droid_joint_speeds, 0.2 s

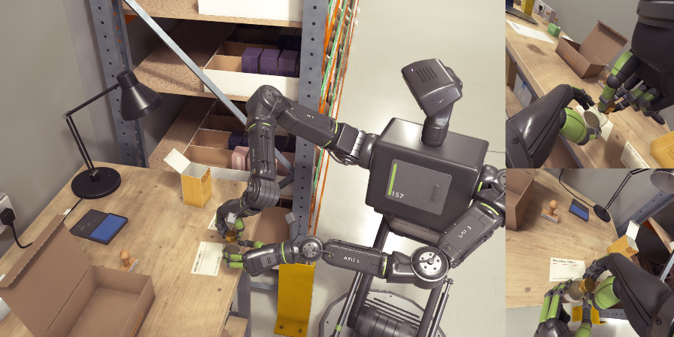R joints -41 136 34 99 95 -96 135, 454 -405 109, 0 0 -100, -17 -99 0, 19, tips 7 29 123, 25 62 124, 6 64 125, -10 42 56, -22 42 51. L joints 68 -19 -84 60 27 -22 117, 456 -393 61, -21 -91 -36, -97 22 -1, 42, tips 16 -18 124, 24 -76 126, 7 -75 125, -10 -43 56, -22 -42 51. Torso joints 370. Camera 1252 143 1045, -69 -41 -59, -51 86 -1

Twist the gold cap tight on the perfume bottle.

[0.00, 0.00, 0.00, 0.00, 0.00, 0.00, 0.00, 0.96, 0.008, 0.002, -0.001, 0.000, 0.000, 0.000, 0.000, 0.000, 0.000, 0.001, 0.011, -0.007, 0.000, 0.000, 0.000, 0.00, 0.00, 0.00, 0.00, 0.00, 0.00, 0.00, 0.72, 0.000, 0.000, 0.000, 0.000, 0.000, 0.000, 0.000, 0.000, 0.000, 0.000, 0.000, 0.000, 0.000, 0.000, 0.000, 0.000]
